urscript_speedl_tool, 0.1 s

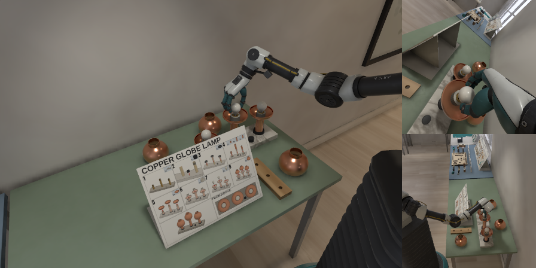R 119 625 930, 1 100 0, -89 1 -45, 44, tips 15 17 124, 23 77 126, 6 76 125, -10 41 66, -21 39 60. Base. Camera 857, -3 64 77, 100 5 0

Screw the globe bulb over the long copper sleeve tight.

speedl(in_tool([0.000, 0.000, 0.000, 0.02, -0.01, -0.22]), a=5)
rq_move(156)
set_thumb([0.001, -0.013, 0.001])
set_index([0.000, -0.029, 0.000])
set_middle([0.000, -0.024, 0.000])
set_ring([0.000, 0.000, 0.000])
set_little([0.000, 0.000, 0.000])
set_base([0.000, 0.000, 0.00])
